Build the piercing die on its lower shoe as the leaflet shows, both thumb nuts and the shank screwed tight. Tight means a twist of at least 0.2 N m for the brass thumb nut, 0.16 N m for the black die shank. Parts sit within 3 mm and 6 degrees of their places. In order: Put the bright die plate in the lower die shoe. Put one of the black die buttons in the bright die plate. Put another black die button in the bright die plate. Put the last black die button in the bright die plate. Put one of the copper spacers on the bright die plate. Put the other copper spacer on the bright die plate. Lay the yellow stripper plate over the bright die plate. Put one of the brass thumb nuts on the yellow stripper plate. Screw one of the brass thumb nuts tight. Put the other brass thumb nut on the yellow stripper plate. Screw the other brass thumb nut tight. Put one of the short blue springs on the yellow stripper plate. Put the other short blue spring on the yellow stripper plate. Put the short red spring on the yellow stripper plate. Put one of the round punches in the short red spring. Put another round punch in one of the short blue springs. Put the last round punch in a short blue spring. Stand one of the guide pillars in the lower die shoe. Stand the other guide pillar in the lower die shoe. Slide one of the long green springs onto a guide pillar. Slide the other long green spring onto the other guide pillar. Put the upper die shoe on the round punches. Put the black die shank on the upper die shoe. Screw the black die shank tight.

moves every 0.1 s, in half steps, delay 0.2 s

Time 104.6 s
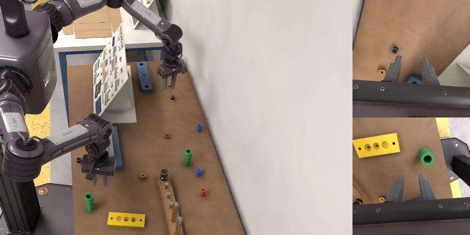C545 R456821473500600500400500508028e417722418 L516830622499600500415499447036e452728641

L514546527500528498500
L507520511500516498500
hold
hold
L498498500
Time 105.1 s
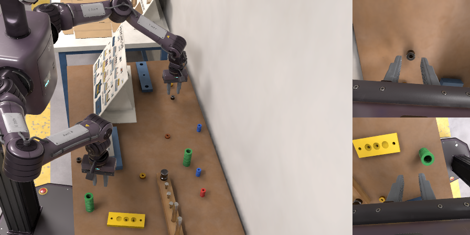C545 R456821473500600500400500508028e417722418 L522847632499600499402499479036e456739635

L498498500
L496500500
L496506500
L496514502
L496524502
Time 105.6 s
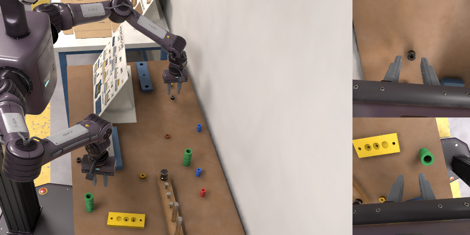C545 R456821473500600500400500508028e417722418 L522847632500600500402500479036e456739635

L494528501
L496522500
L496514500e503524488
L496506500e501520490
hold
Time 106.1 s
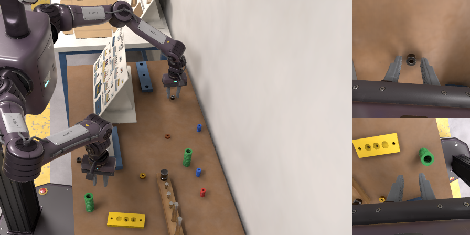C545 R456821473500600500400500508028e417722418 L522854632500600500402500479036e457744633

hold
hold
L498498498502500500464
hold
hold
hold
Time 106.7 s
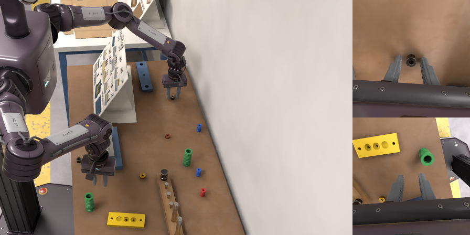C545 R456821473500600500400500508028e417722418 L522854632500600500402500479036e457746632

hold
hold
L496496500
L496486500
L498474494
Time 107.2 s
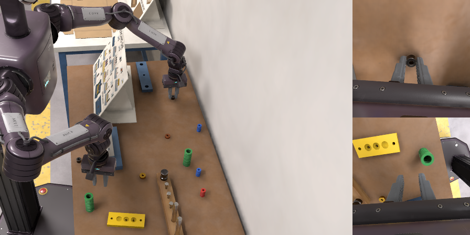C545 R456821473500600500400500508028e417722418 L522854632500600500402500479019e457746632

L501468464
L504468429
L502474402
L500480386
L494486382
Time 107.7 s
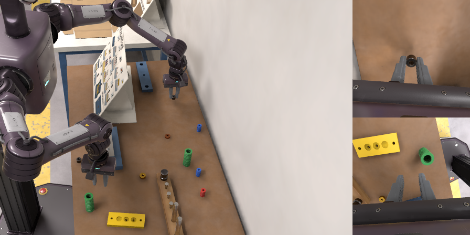C545 R455821473500600500400500508028e417722418 L523848624500600500402500479019e457742632

L486486385e522496452
L476488388
L469488388
L457490393
L445492396498502500500
